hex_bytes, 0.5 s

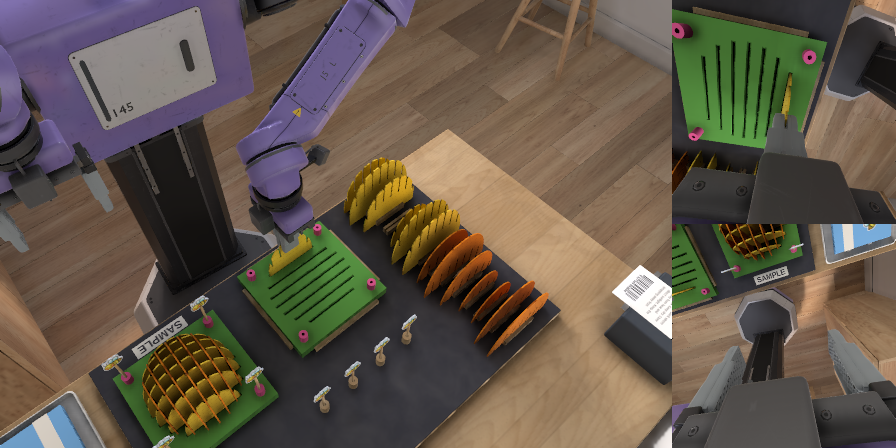R -337 545 387, 0 100 0, -83 0 -56, 94. L -85 748 483, 1 100 1, -64 0 77, 1. Base. Camera 847, -1 82 57, 100 1 0

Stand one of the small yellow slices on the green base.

8008008008008008000007FB7FF81E7FE80F7FEFFF800800800
